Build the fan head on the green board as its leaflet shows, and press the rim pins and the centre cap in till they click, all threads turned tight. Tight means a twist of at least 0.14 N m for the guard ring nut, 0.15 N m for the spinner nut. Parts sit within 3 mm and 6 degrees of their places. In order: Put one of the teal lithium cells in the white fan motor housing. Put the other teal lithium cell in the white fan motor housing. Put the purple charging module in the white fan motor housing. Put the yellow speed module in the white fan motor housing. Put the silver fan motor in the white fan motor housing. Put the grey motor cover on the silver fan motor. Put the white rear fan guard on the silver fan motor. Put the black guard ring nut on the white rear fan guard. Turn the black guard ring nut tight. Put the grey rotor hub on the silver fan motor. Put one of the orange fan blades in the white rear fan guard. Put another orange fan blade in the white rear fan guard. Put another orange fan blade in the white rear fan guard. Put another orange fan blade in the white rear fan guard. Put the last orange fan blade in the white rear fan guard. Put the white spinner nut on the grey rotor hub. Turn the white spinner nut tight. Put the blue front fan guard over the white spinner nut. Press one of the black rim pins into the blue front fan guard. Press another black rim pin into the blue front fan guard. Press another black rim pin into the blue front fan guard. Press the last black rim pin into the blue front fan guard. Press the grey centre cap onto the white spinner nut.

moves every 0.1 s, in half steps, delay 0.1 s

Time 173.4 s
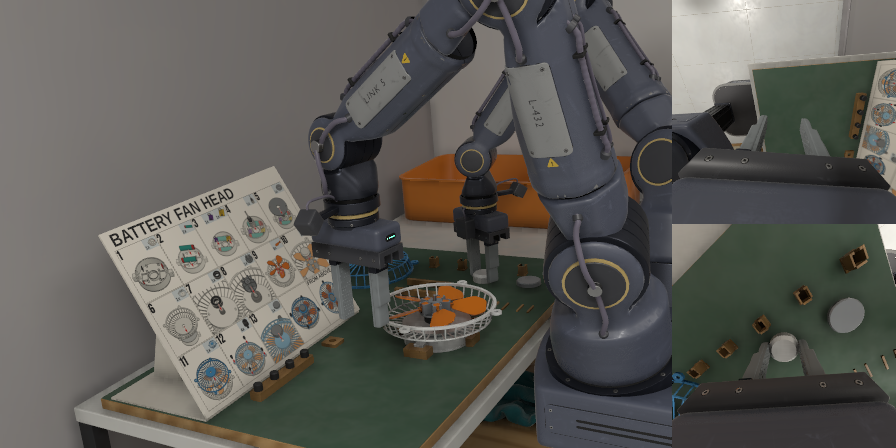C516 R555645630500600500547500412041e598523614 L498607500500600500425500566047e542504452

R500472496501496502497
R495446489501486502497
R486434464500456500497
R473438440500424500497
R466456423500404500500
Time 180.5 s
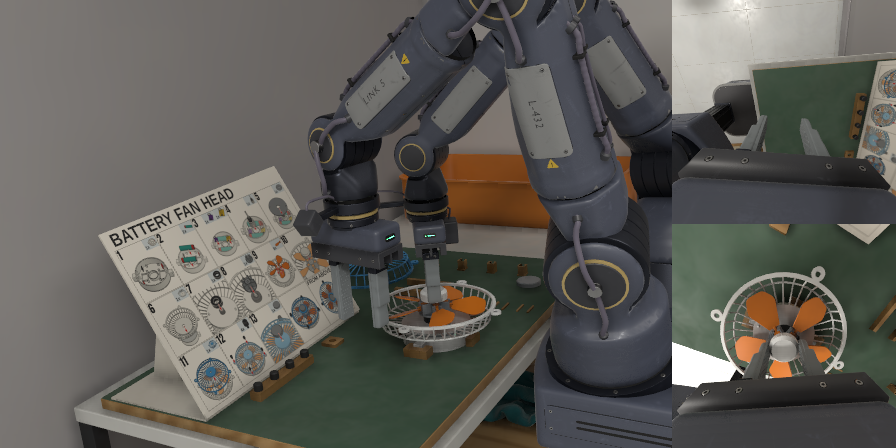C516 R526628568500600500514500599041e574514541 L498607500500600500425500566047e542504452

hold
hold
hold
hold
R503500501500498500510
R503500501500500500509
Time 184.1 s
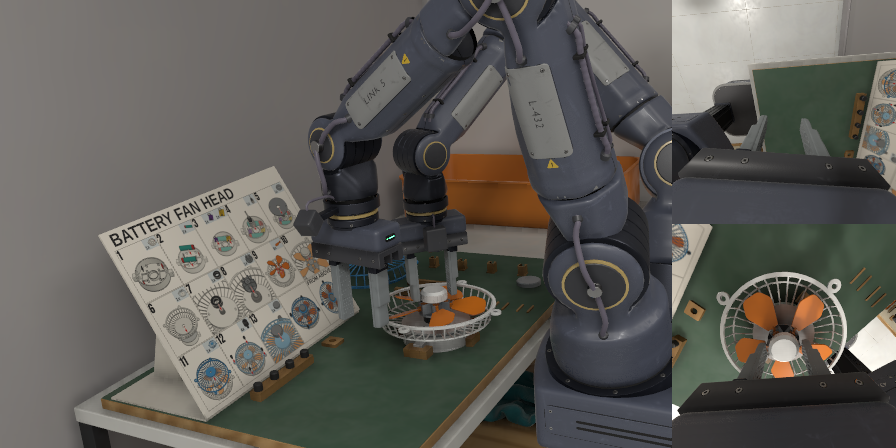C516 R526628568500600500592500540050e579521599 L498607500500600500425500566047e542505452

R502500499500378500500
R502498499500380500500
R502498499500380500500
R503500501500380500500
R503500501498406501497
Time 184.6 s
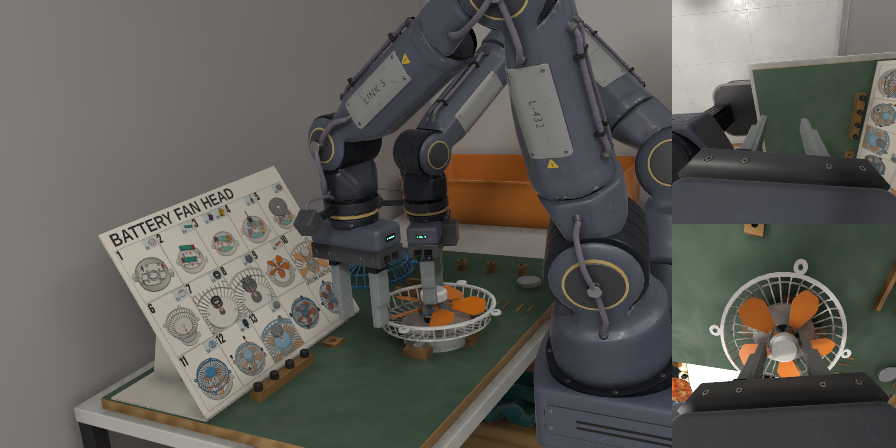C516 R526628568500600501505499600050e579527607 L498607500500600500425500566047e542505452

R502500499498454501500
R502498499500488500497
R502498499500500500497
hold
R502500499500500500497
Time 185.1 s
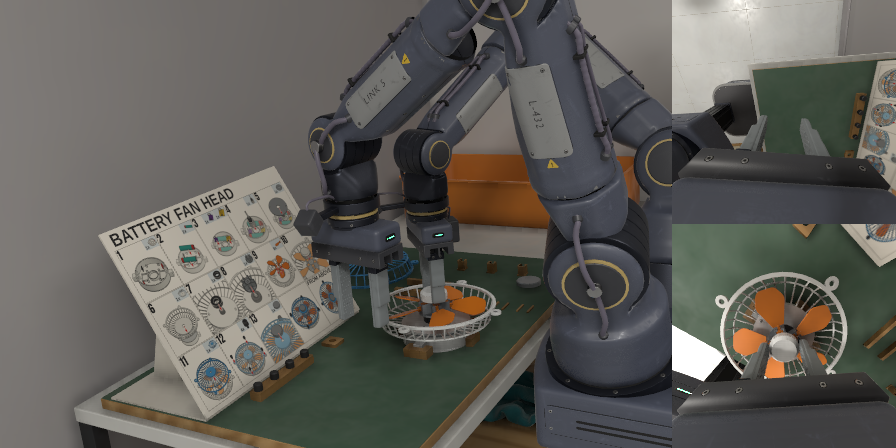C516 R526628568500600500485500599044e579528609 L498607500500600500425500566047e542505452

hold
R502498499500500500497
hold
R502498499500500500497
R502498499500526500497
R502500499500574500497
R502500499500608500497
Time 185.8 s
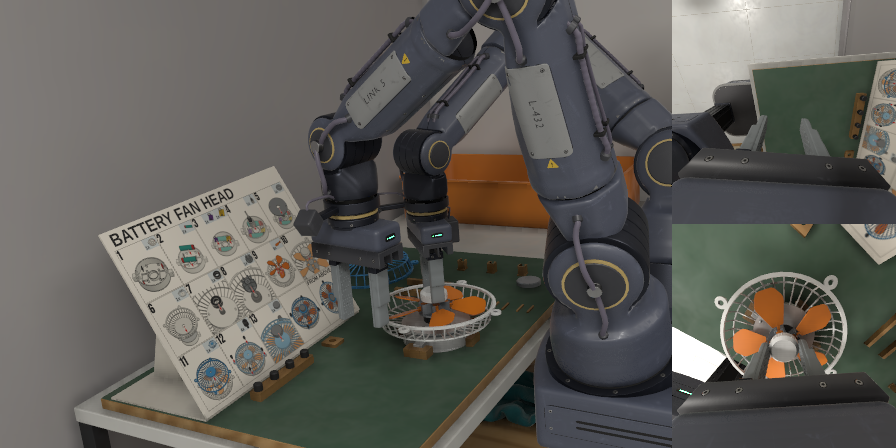C516 R526628568500600500498500600041e579527607 L498607500500600500425500566047e542504452

R502500499500620500497
R502500499500620500497
R502500499502620499497
R502500499502620499497
R502500499500622500500
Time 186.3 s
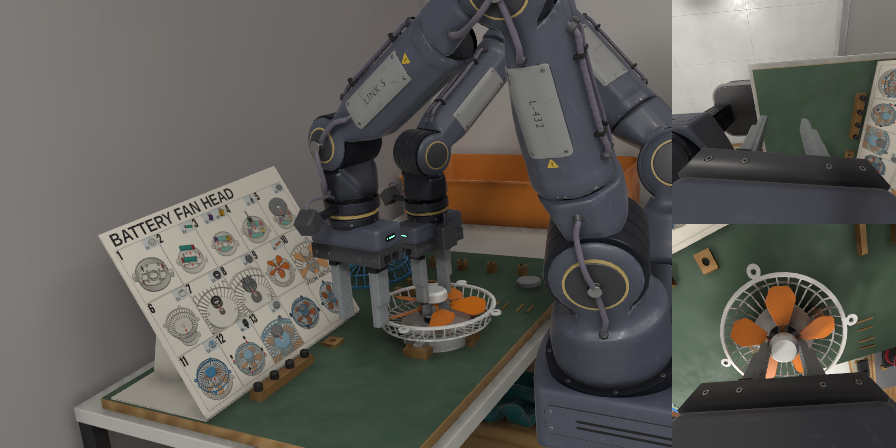C516 R526628568500600500588499548041e579520598 L498607500500600500425500566047e542505452

R502500499500618500500
R502500499500622500500
R502500499500618500500
R502500499500618500497
R502500499500620500497
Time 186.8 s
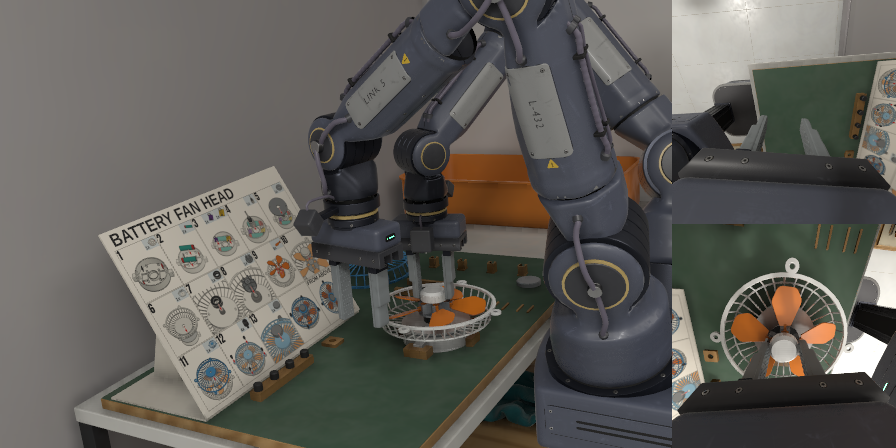C516 R526628568500600500583500445041e579516589 L498607500500600500425500566047e542505452

R502500499500622500497
R502500499500618500497
R502500499500622500497
R502500499500618500500
R502500499500620500500
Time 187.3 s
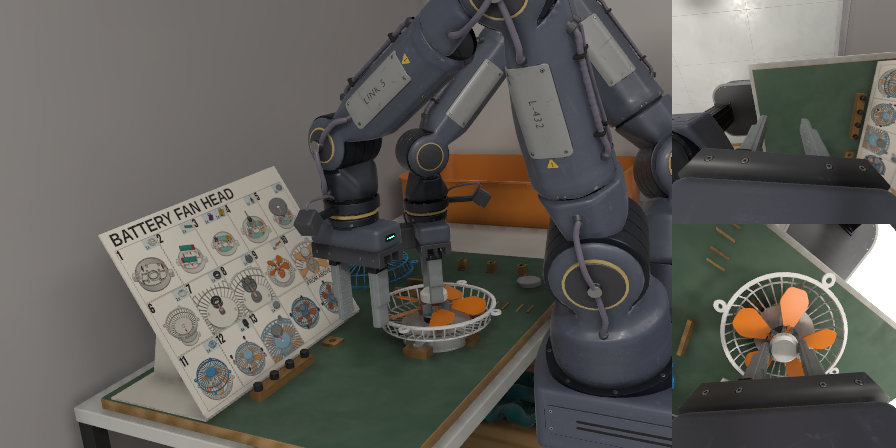C516 R525628568500600500487500401041e578512578 L498607500500600500425500566047e542505452

R502500499500620500500
R502500499500618500500
R502500499500618500500
R502500499500620500500
R502500499500618500500
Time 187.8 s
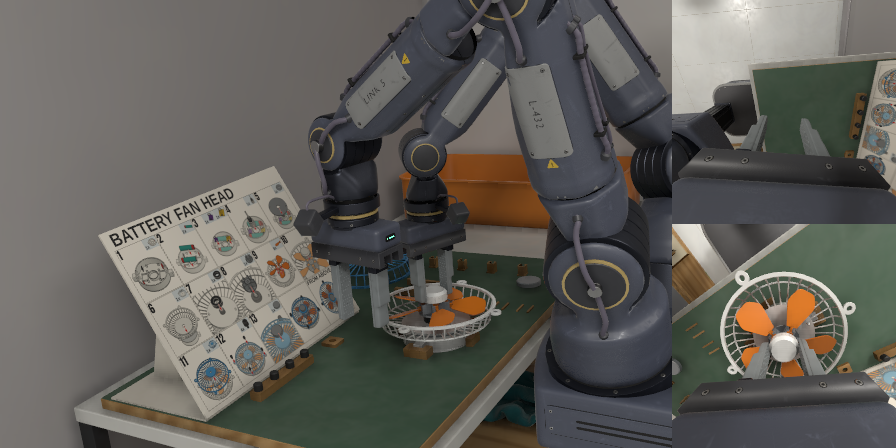C516 R526628568500600500406500466041e577510566 L498607500500600500425500566047e542505452

R502500499500622500500
R502500499500622500500
R502500499500620500500
R502500499500620500500
R503500501500618500500
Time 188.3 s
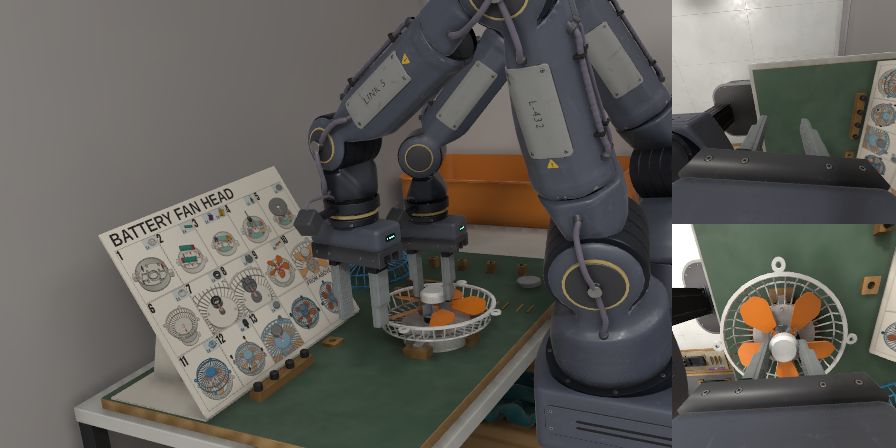C516 R526628568500600500427500569041e576511552 L498607500500600500425500566047e542505452

R503500501502618499500
R503500501502620499500
R502500499500594500500
R502500499500546500500
R503500501500512500500
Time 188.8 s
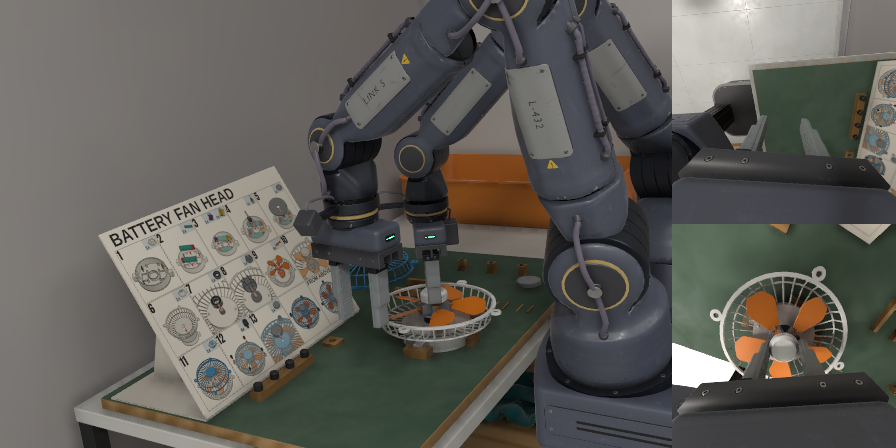C516 R526628568500600500514500599041e574514540 L498607500500600500425500566047e542505452

R503500501500502500497
R503500501500500500497
R503500501500498500497
hold
R503500501501500502497
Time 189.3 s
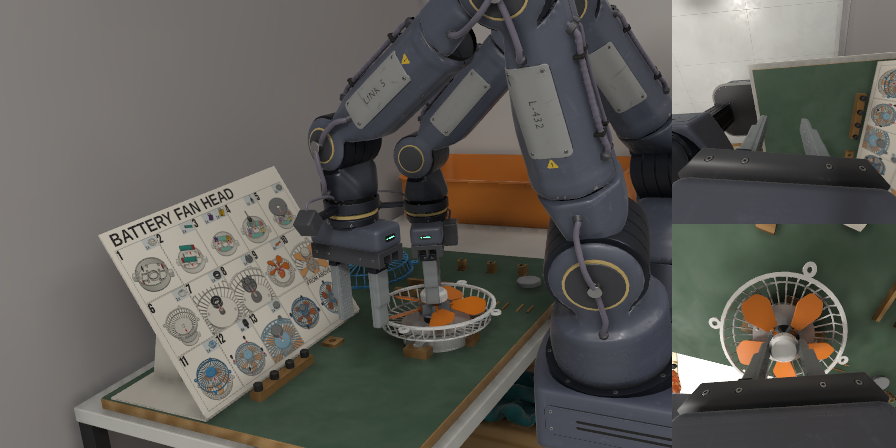C516 R526628568500600500516500599041e574514540 L498608500500600500425500566047e542505452

R503500501501500502497
hold
hold
R503500501500500500510
R503500501500500500509
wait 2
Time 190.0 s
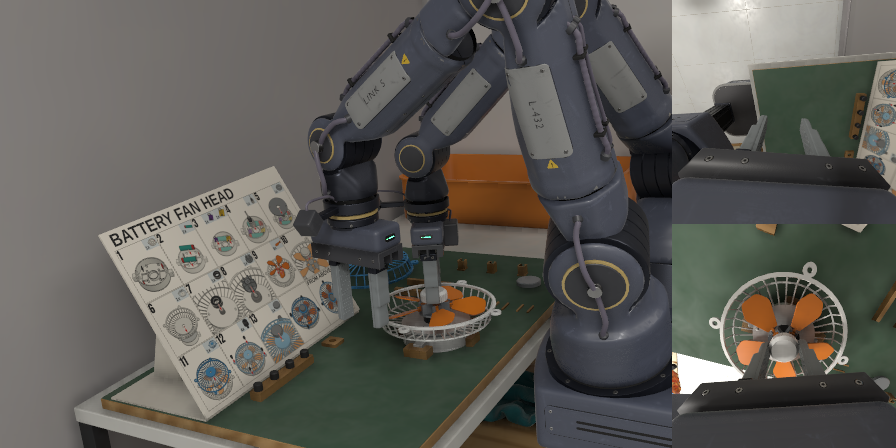C516 R526628568500600500516500599051e574514540 L498608500500600500425500566047e542505452

R502498499500474500500
R502498499500426500500
R503498501500394500500
R503498501500380500500
R502498499500380500500
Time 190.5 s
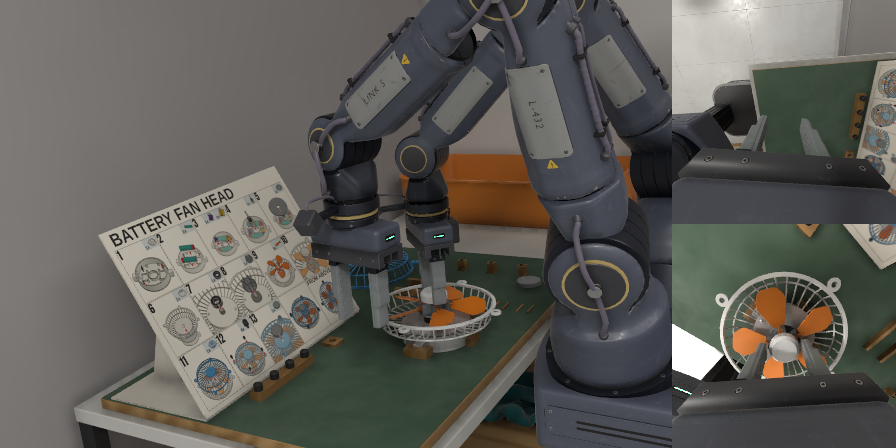C516 R526628568500600500462500592050e575512549 L498607500500600500425500566047e542505452

R500498500500378500500
R501500502500380500500
R503500501498382501500
R504498498498382501500
R502498499500382500500
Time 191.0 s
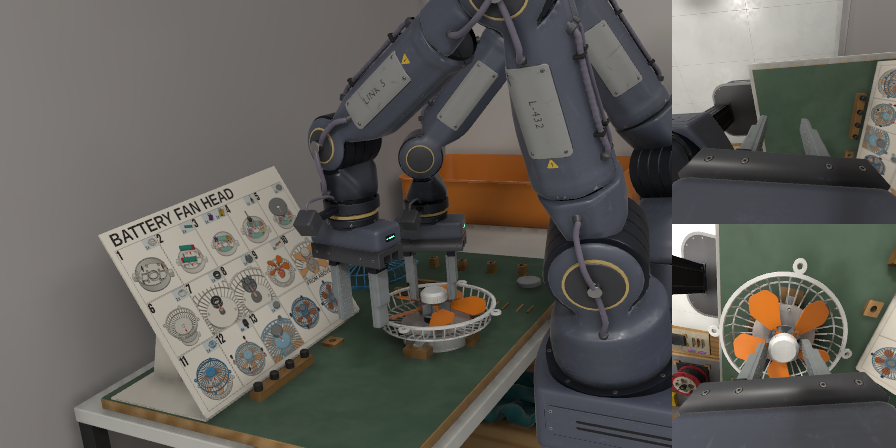C516 R525628568499600500400499506050e577510563 L498608500500600500425500566047e542505452

R502498499500382500500
R502500499500382500500
R503500501500378500500
R503498501500380500500
R502498499500380500500
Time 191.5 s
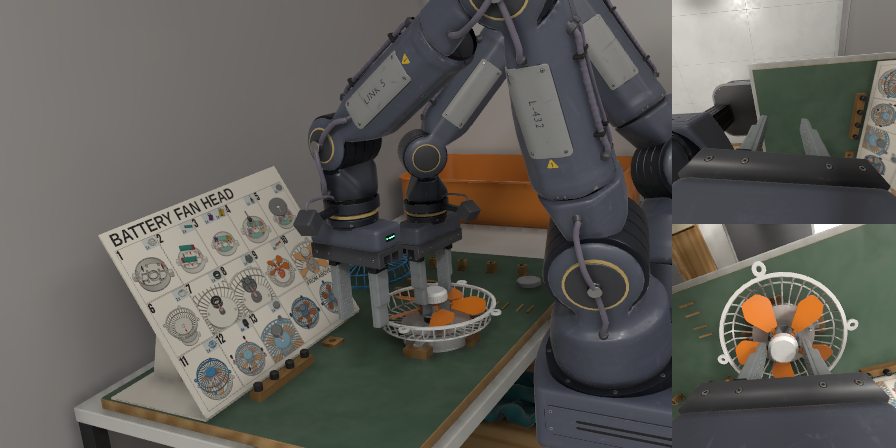C516 R525628568500600500449500414050e578511576 L498607500500600500425500566047e542505452

R502500499500380500500
R503500501500378500500
R504498500500380500500
R504498498500380500500
R502500499500382500500
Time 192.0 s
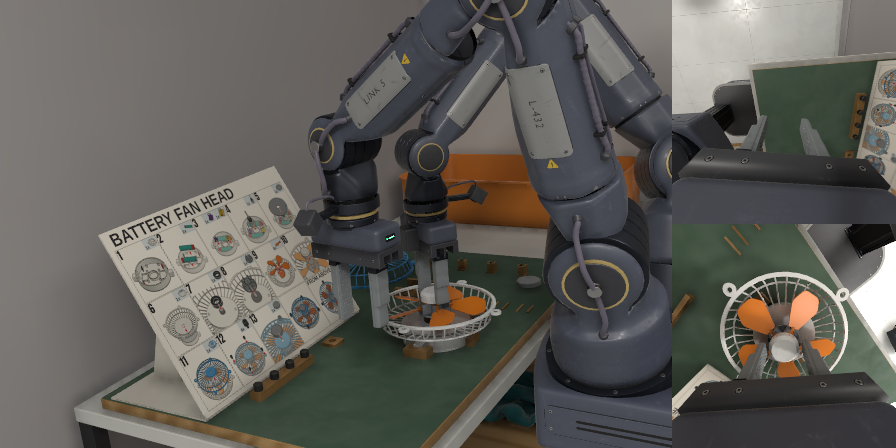C516 R526628568500600500554500416050e579515587 L498607500500600500425500566047e542505452

R502500499500382500500
R503500501500382500500
R503500501500382500500
R503498501500382500500
R502498499500382500500
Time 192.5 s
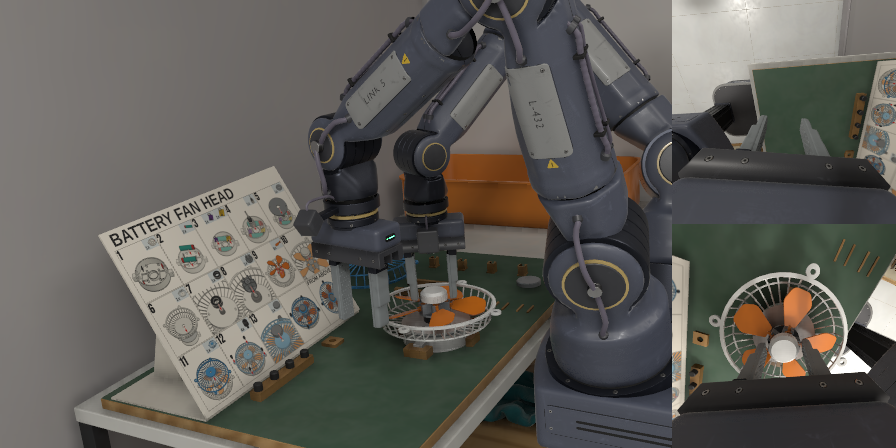C516 R526628568500600500600500509050e579520596 L498607500500600500425500566047e542505452

R502500499500380500500
R502500499500380500500
R502498499500378500500
R503498501500382500500
R503500501500380500500
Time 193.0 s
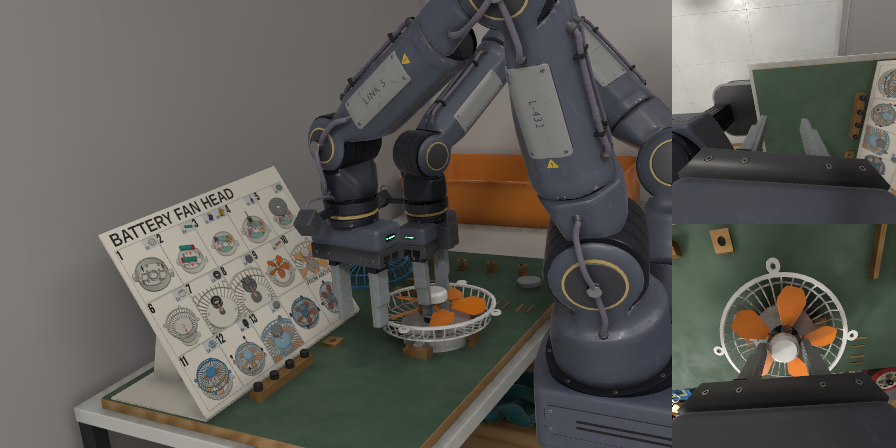C516 R526628568500600501537499593050e579526605 L498607500500600500425500566047e542505452

R502500499498408501497
R502500499500452500500
R502498499500488500497
R502498499500500500497
R502498499500500500497
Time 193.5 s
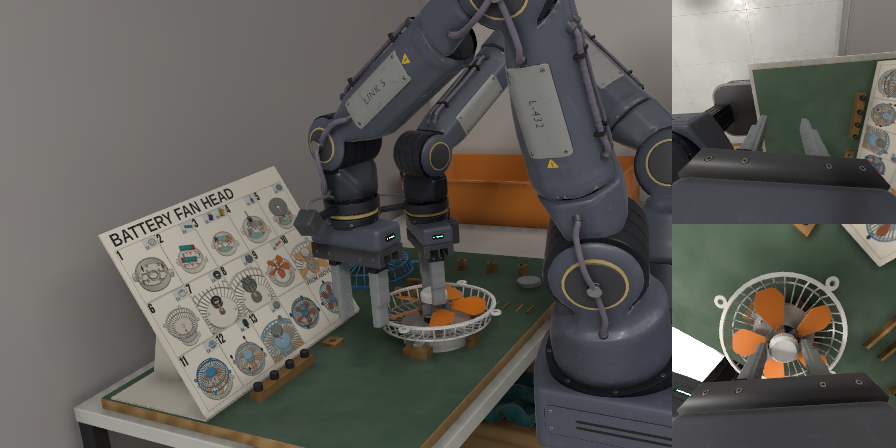C516 R526628568500600501484499599047e579528608 L498607500500600500425500566047e542505452

R503500501500500500500
R502500499500500500497
hold
R502498499500500500497
hold
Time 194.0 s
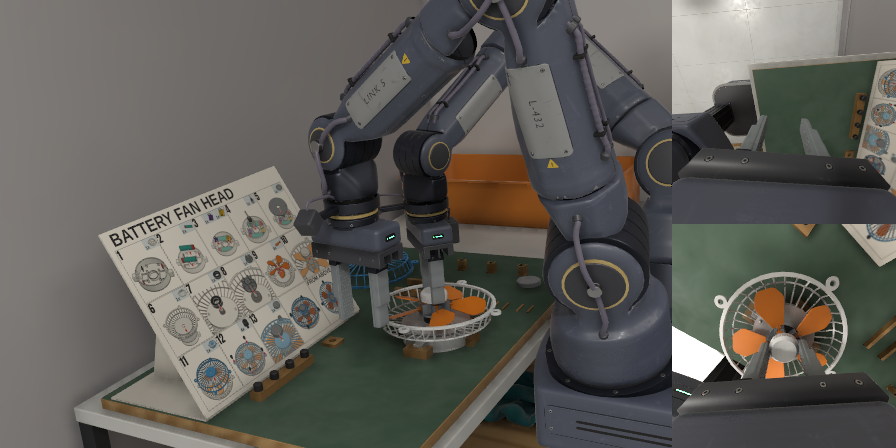C516 R526628568500600501484499599041e579528608 L498607500500600500425500566047e542505452

R502498499500502500497
R502498499500502500497
R502498499498526501497
R502498499498572501497
R502500499500608500497
R502500499502620499497
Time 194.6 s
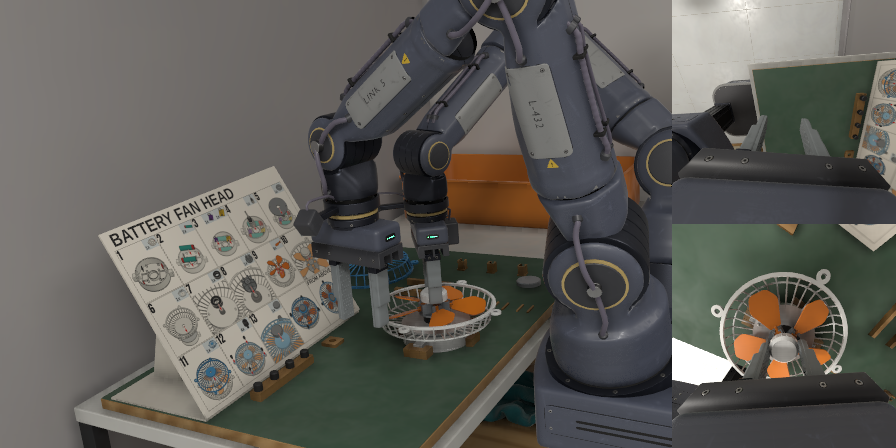C516 R526628568500600500518500598041e579525605 L498607500500600500425500566047e542504452

R502500499500620500497
R502500499500618500497
R502500499502620499497
R502500499502620499497
R502500499502622499500
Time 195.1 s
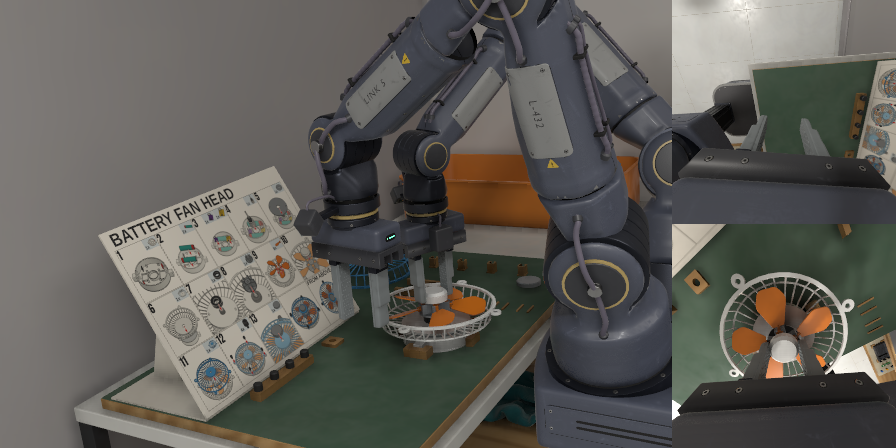C516 R526628568500600500596500528041e579519596 L498607500500600500425500566047e542505452

R502500499500618500500
R502500499500618500497
R502500499502620499500
R502500499500622500500
R502500499500622500500
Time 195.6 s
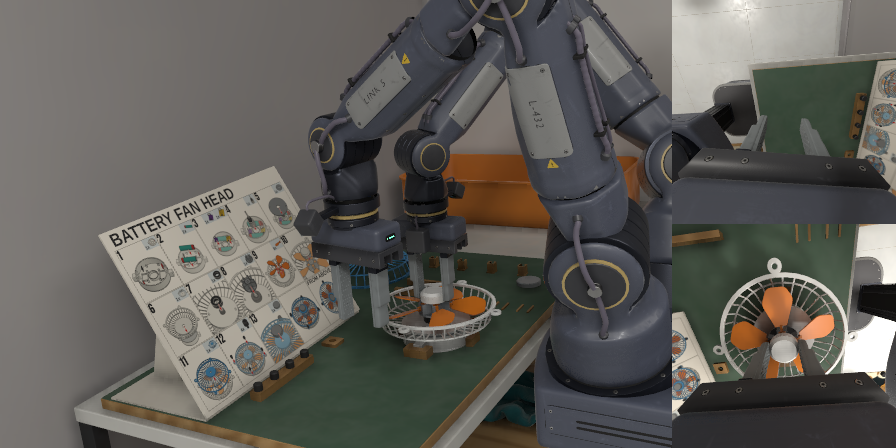C516 R526628568500600500568500427041e578515586 L498607500500600500425500566047e542505452

R502500499500618500500
R502500499500620500500
R502500499500618500497
R502500499500622500497
R502500499500618500500
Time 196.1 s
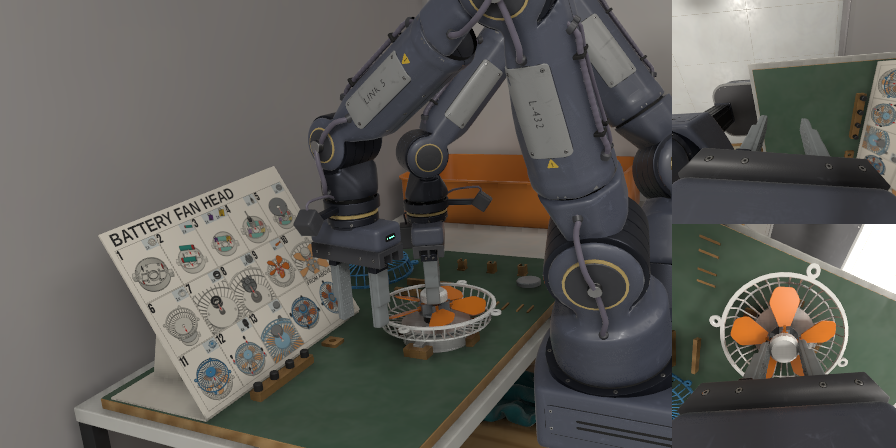C516 R526628568500600500467500406041e578512575 L498607500500600500425500566047e542505452

R502500499500622500500
R502500499500620500500
R502500499500620500500
R502500499500618500500
R503500501500618500500
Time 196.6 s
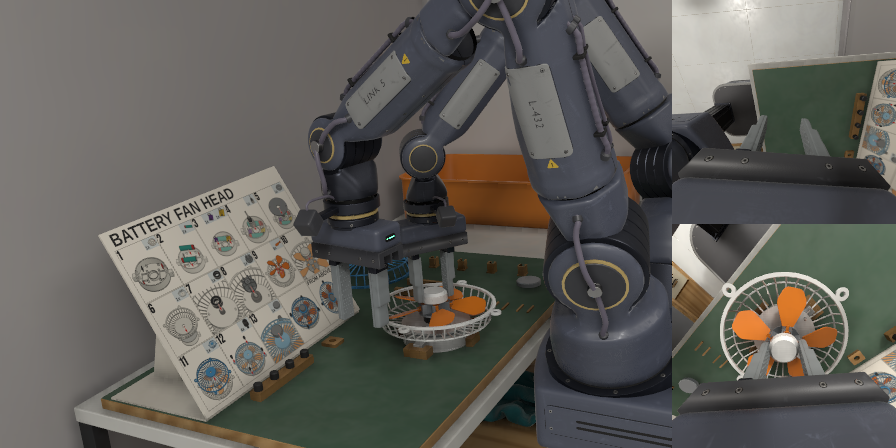C516 R526628568500600499401500488041e577510563 L498607500500600500425500566047e542505452

R503500501502618499500
R503500501502618499500
R503500501502620499500
R503500501500620500500
R503500501500620500500
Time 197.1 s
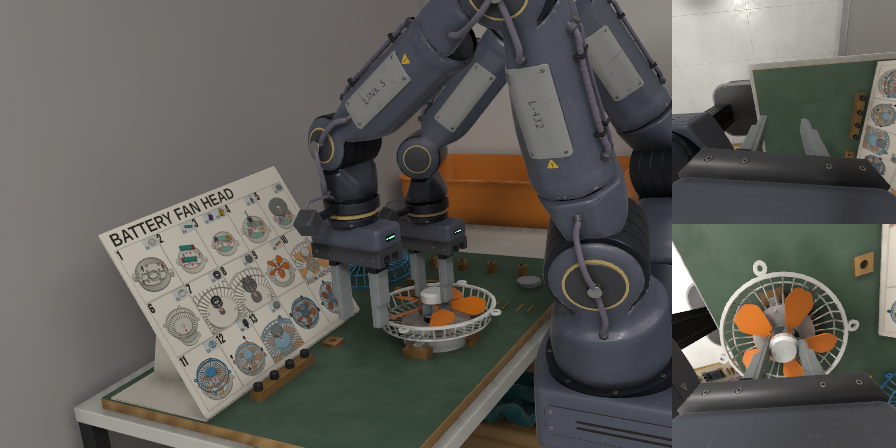C516 R526628568500600500443500582041e575512549 L498607500500600500425500566047e542505452

R503500501502620499500
R503500501502594499500
R503500501500546500500
hold
R503500501500500500497
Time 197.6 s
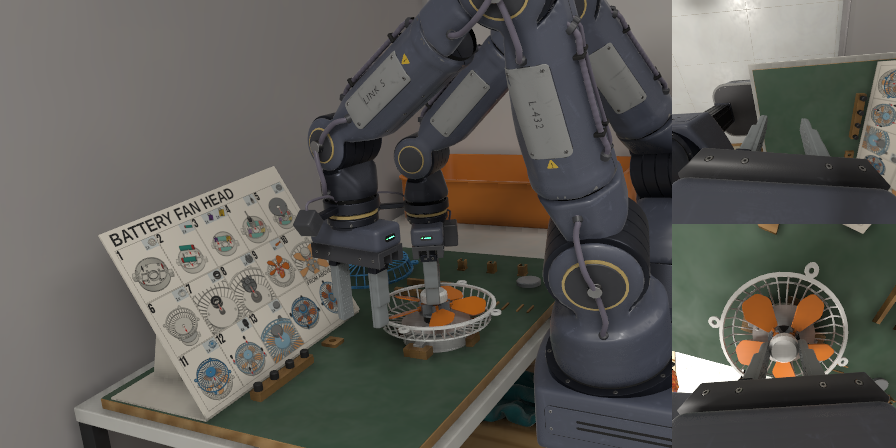C516 R526628568500600500516500599041e573515539 L498607500500600500425500566047e542505452

R503500501500500500497
R503500501500500500497
hold
R503500501500500500497
R503500501500500500497
hold
hold
R503500501500500500510
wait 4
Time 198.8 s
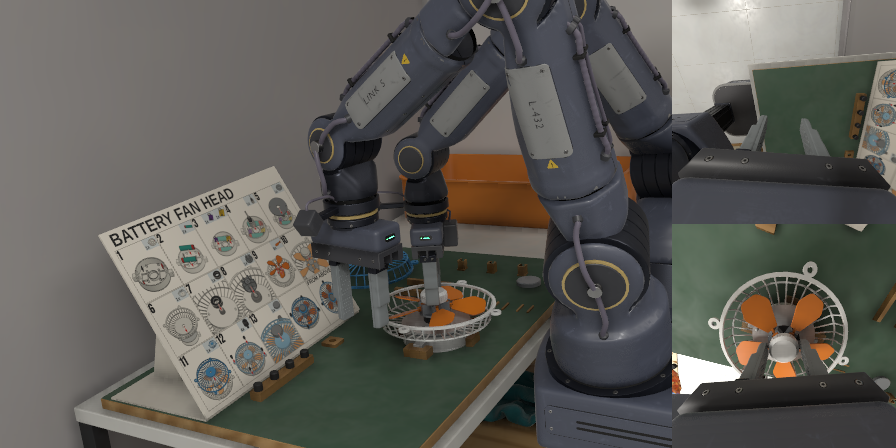C516 R526629568500600500516500599051e573515539 L498608500500600500425500566047e542505452

R502498499
R502498499501474502500
R502498499501428502500
R503498501500398500500
R503498501500384500500
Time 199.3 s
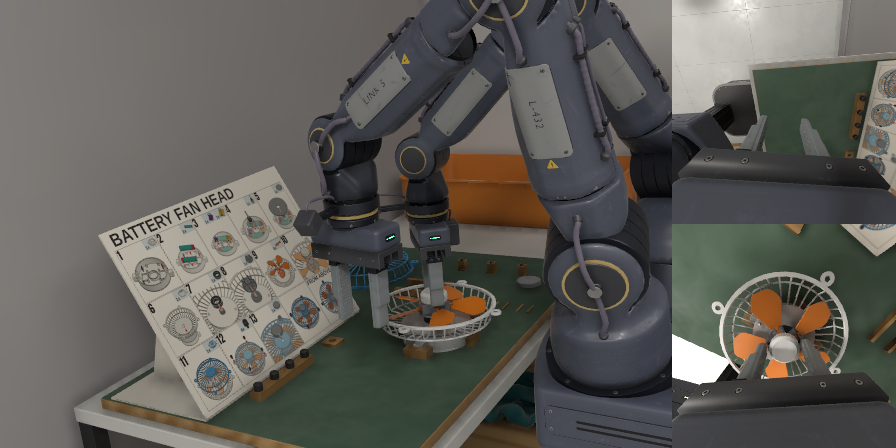C516 R526628568500600500472500596051e574513545 L498607500500600500425500566047e542505452

R503500501500384500500
R502500499500382500500
R502498499500382500500
R502498499500384500500
R503498501499384498500
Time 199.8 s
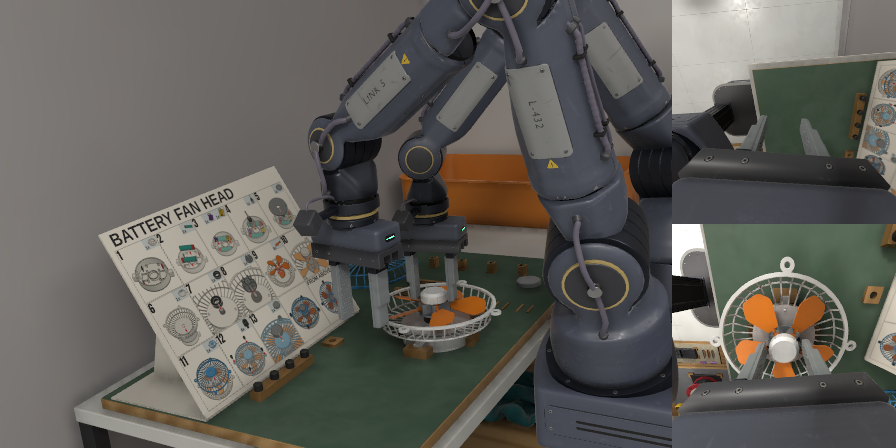C516 R526628568499600500402499522051e576510559 L498607500500600500425500566047e542505452

R503498501499384498500
R502500499498386501500
R502500499498384501500
R503500501500384500500
R503498501500386500500
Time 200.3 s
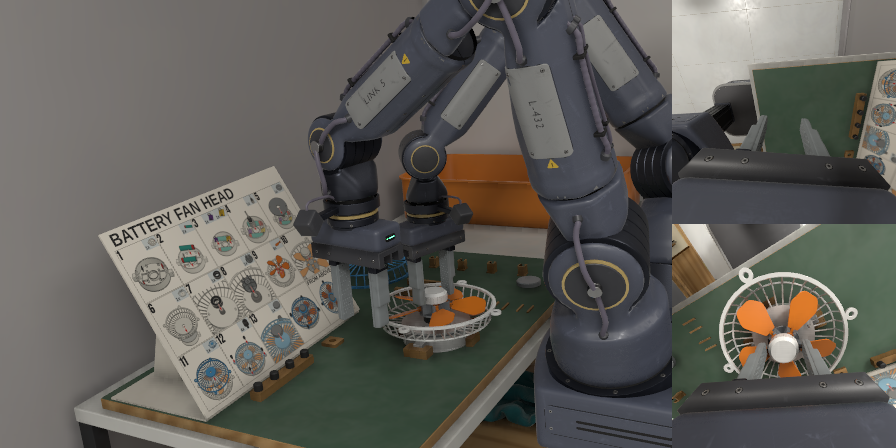C516 R525629568500600500434500425051e577511572 L498607500500600500425500566047e542505452

R502498499500386500500
R502498499500384500500
R502500499500384500500
R503500501500384500500
R503500501500382500500
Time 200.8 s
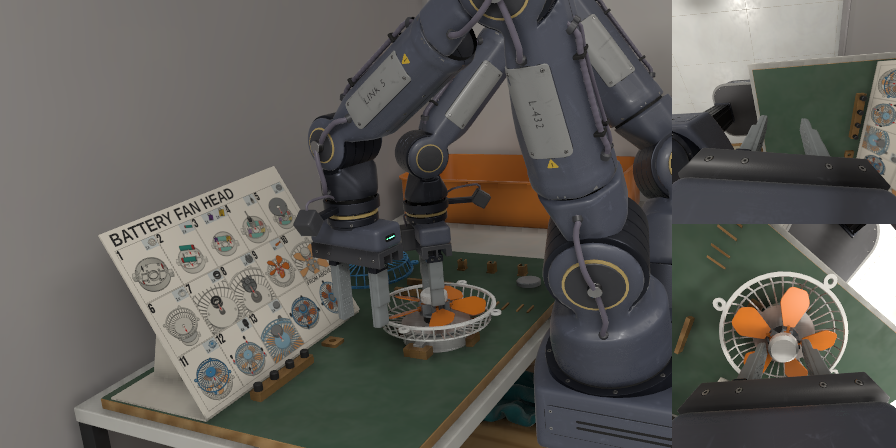C516 R525628568500600500532500405051e578514583 L498607500500600500425500566047e542505452

R504498498500382500500
R504498498500382500500
R502500499500384500500
R503500501500384500500
R503500501500386500500
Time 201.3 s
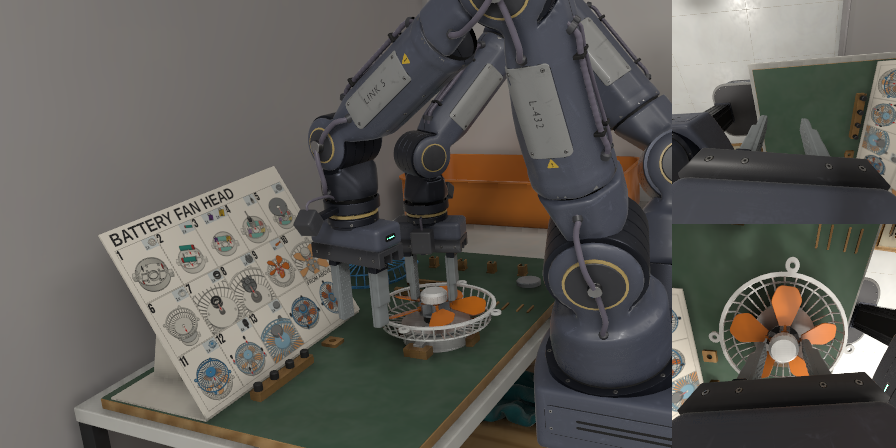C516 R525628568500600500599500483051e578518593 L498607500500600500425500566047e542505452

R503498501500384500500
R502498499500384500500
R502500499500382500500
R502500499500382500500
R503498501500384500500
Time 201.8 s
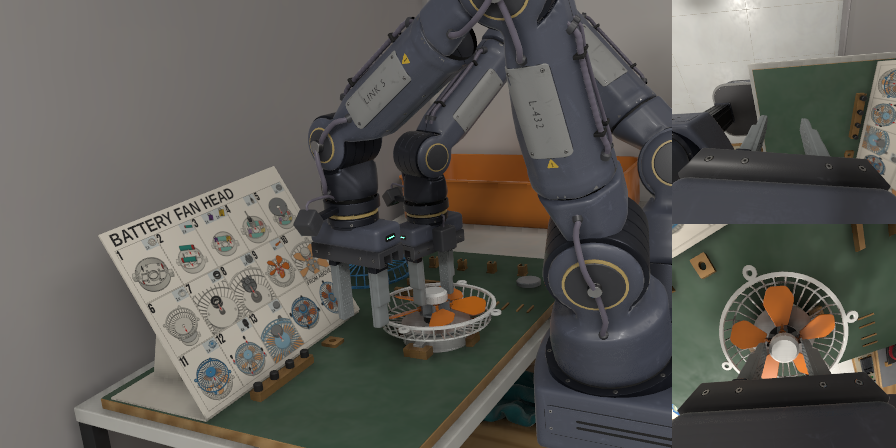C516 R526628568500600501563500578051e579523602 L498607500500600500425500566047e542505452

R503498501500382500500
R502500499500410500497
R502500499500456500500
R502500499500488500497
R502498499500500500497
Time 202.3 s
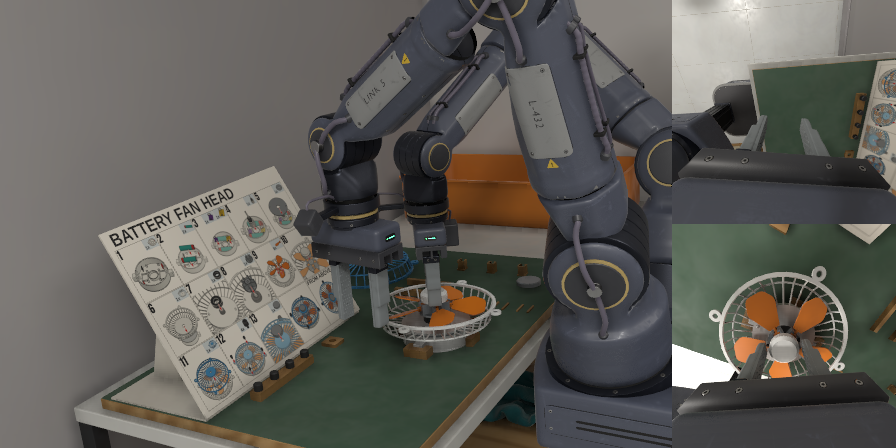C516 R526628568500600501504499600048e579527606 L498607500500600500425500566047e542505452

R502498499500502500497
hold
R503500501500500500497
hold
R502500499500500500497
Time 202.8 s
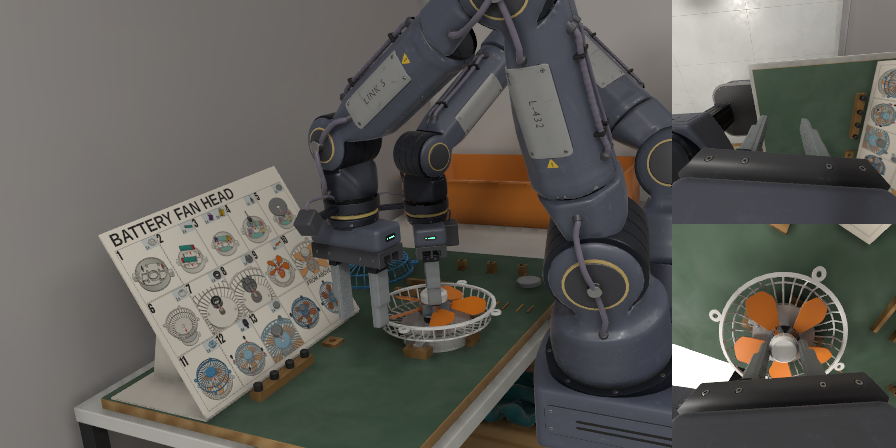C516 R526628568500600501504499600041e579527606 L498607500500600500425500566047e542504452

hold
R502500499500500500497
R502500499500500500497
R502500499500524500497
R502500499500568500497
R502500499500602500497
R502500499500610500497
R502500499500610500497
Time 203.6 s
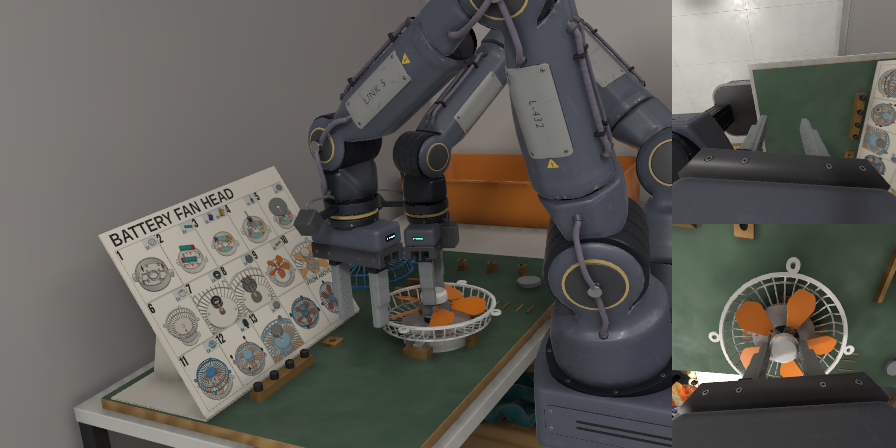C516 R526628568501600501554499584041e579523602 L498607500500600500425500566047e542505452

R502500499501612502497
R502500499501612502497
R502500499500610500500
R502500499500612500500
R502500499500612500497
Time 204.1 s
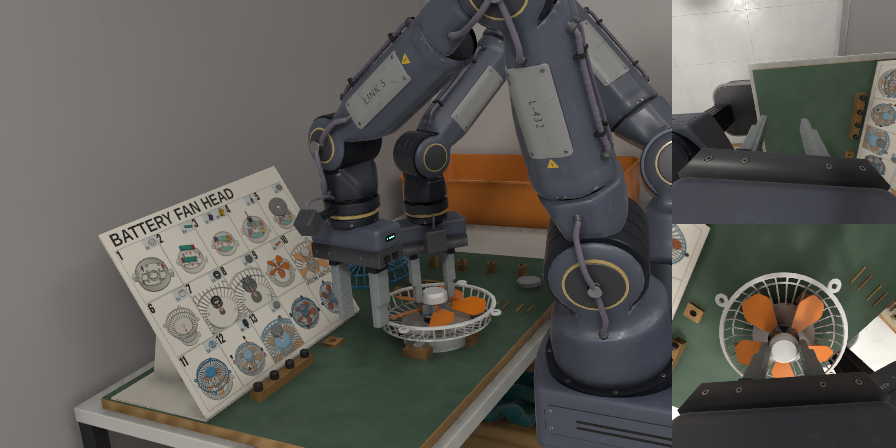C516 R526628568501600500600499498041e578518593 L498607500500600500425500566047e542505452

R502500499500610500497
R502500499500612500497
R502500499500612500497
R502500499500610500497
R502500499500610500497
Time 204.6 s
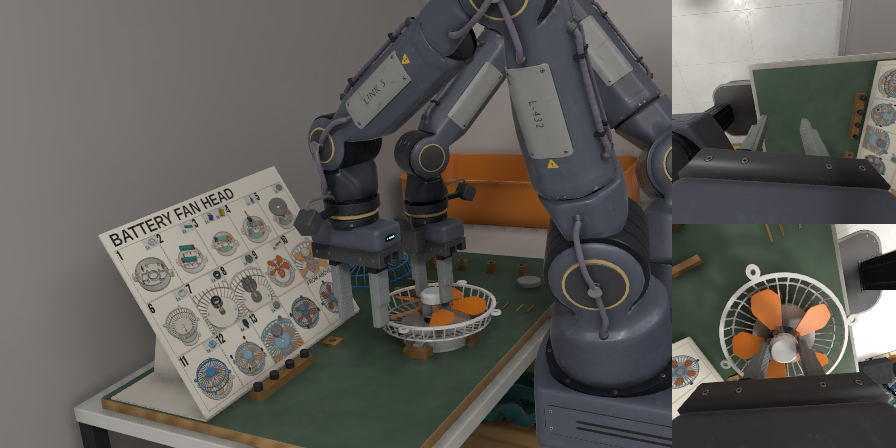C516 R526628568500600499551499414041e578514584 L498607500500600500425500566047e542505452

R502500499500614500497
R502500499500610500497
R502500499500612500497
R502500499500612500500
R502500499500612500500
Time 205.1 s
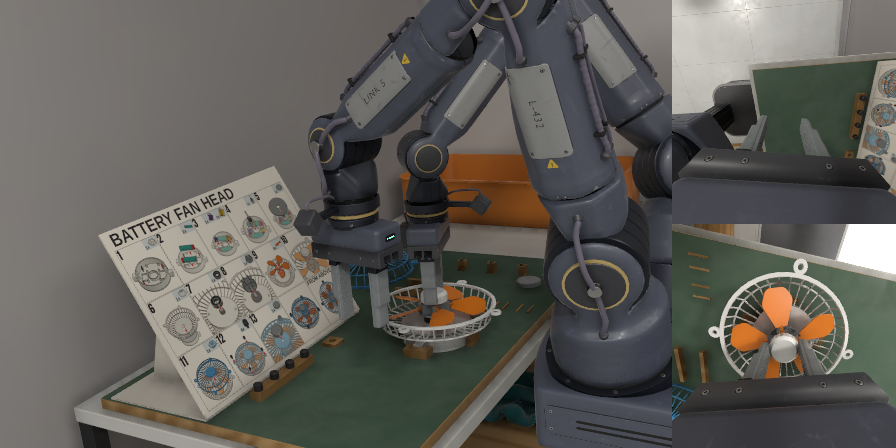C516 R526629568500600499453499412041e578511574 L498607500500600500425500566047e542505452

R502500499500612500500
R502500499500610500500
R502500499500610500500
R502500499500612500500
R503500501500598500500
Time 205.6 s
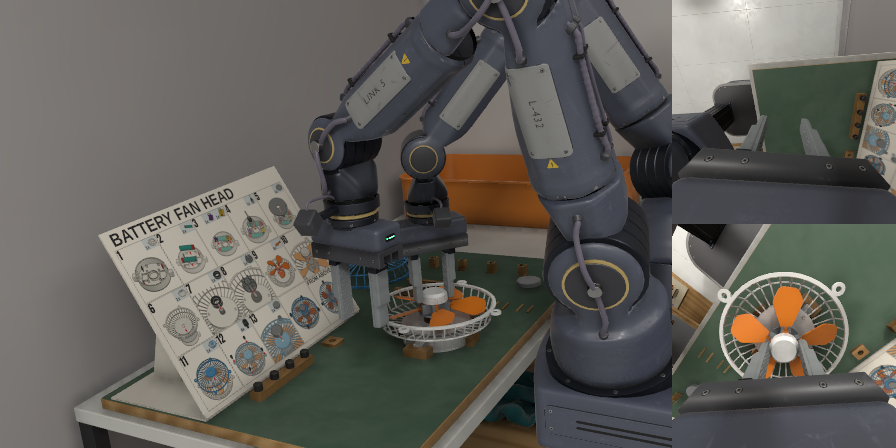C516 R526629568499600499400499495041e577510562 L498607500500600500425500566047e542505452

R503500501502574499500
R503500501502558499497e496502480
R503500501500550500500
R503500501500550500500
R502500499500548500500
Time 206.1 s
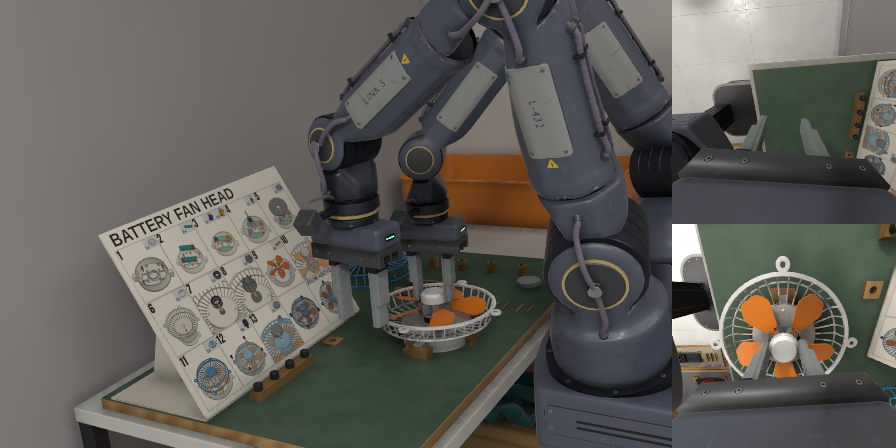C516 R526629568499600500416500555041e576511555 L498607500500600500425500566047e542504452

R503500501500550500497
R503500501500552500500
R503500501500550500497
R503500501500548500497
R503500501500550500497
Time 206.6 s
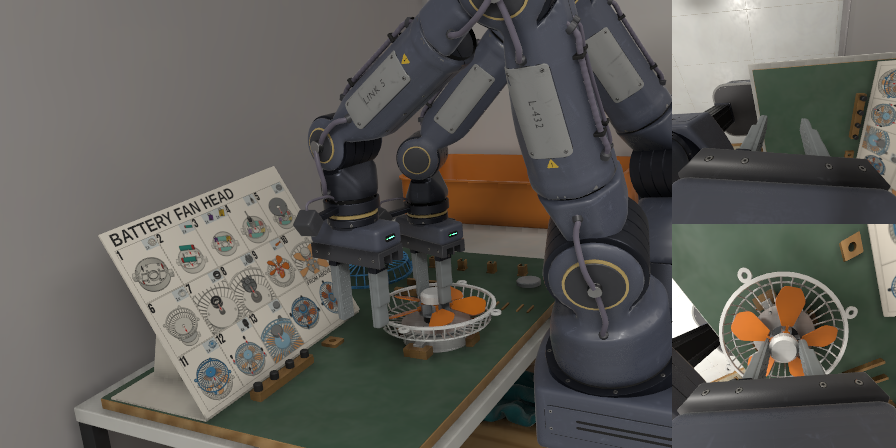C516 R526629568500600500449500586041e575512549 L498608500500600500425500566047e542504452

R503500501500550500500
R503500501500542500497
R503500501500530500500
R502500499500520500500
R502500499500518500500
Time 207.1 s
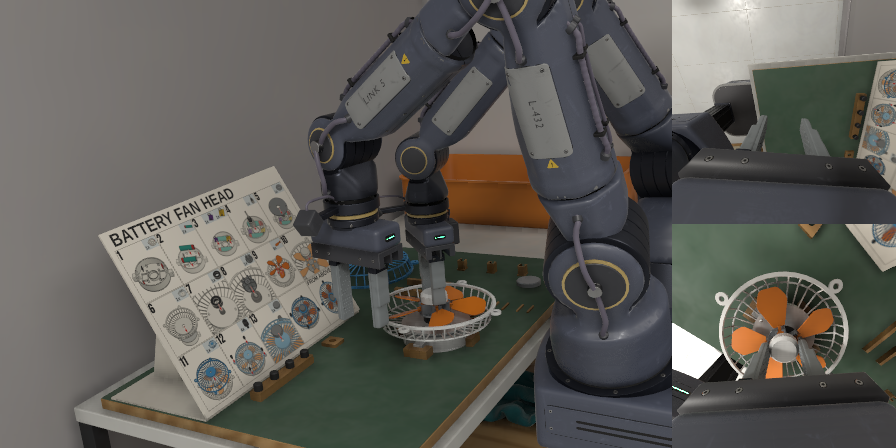C516 R526629568500600500483500599041e574513545 L498607500500600500425500566047e542504452

R503500501500518500497
R503500501500518500497
R503500501500516500497
R503500501501516502497
R503498501500496500497
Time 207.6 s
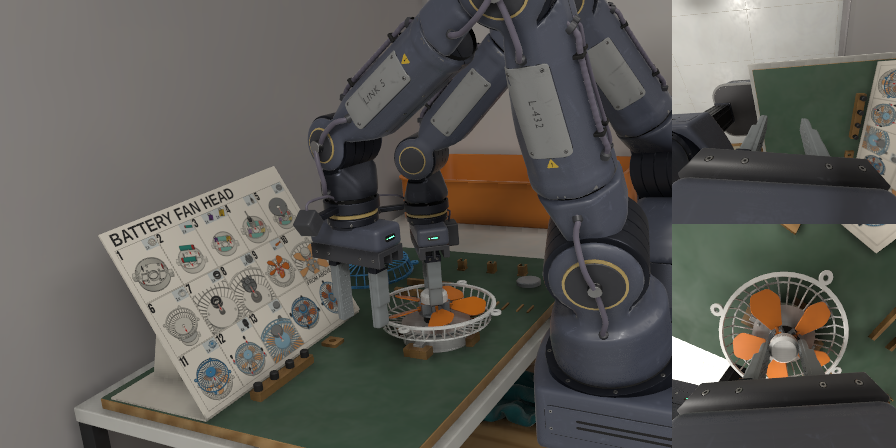C516 R526629568500600500498500600041e574514543 L498608500500600500425500566047e542504452

R503498501500490500497
R503498501500496500497
R503498501500500500497
R503498501500500500497
R503498501500500500497
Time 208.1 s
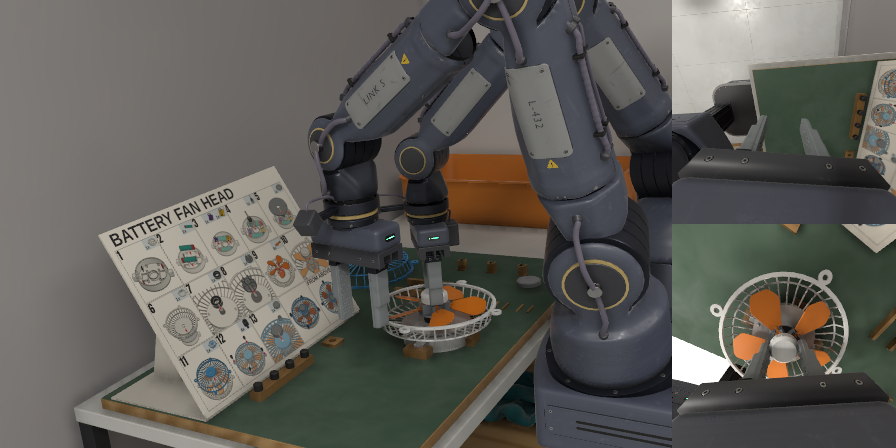C516 R526629568500600500496500600041e574514543 L498608500500600500425500566047e542504452

R503498501500516500497
R503498501500536500497
R502498499500536500500
hold
R503498501500500500500
